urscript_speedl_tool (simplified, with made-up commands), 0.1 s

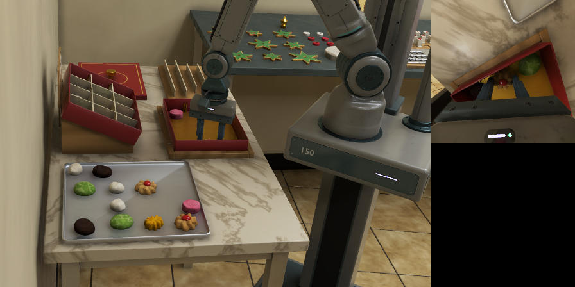R 58 751 1406, 0 100 0, -98 0 22, 41. Base. Camera 755, 5 47 88, 100 -10 0

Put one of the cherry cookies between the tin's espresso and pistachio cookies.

speedl(in_tool([0.000, 0.000, 0.000, 0.00, 0.00, 0.00]), a=5)
rq_move(125)
set_base([0.000, 0.000, 0.00])
